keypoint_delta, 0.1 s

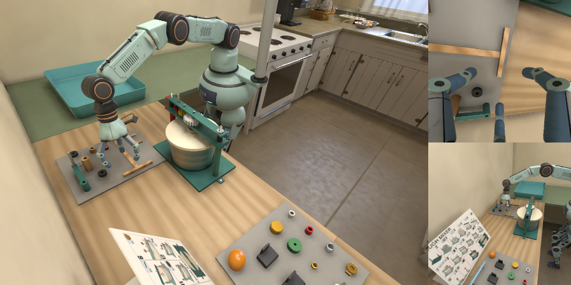R -293 571 566, 15 98 -17, 35 -21 -91, 90, tips 0 -53 146, 46 26 146, -46 26 146. Base. Camera 661, 5 64 76, 100 -7 0

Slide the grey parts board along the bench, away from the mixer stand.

R503500490480505479534489502t500501500i500500500m500500500
